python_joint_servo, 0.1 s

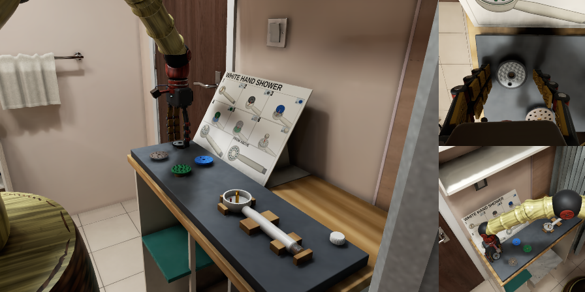R joints -40 51 17 57 0 54 40, 616 488 56, 0 -1 -100, 0 -100 1, 74. Torso joints 272. Camera 134 -407 422, 55 75 -36, 81 -58 2
arm.servo_j([-0.695, 0.892, 0.300, 1.003, -0.004, 0.947, 0.702])
arm.gripper.move(0.074)
torso.move(0.272)

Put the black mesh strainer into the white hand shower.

arm.servo_j([-0.692, 0.896, 0.298, 0.999, 0.006, 0.950, 0.693])
arm.gripper.move(0.051)
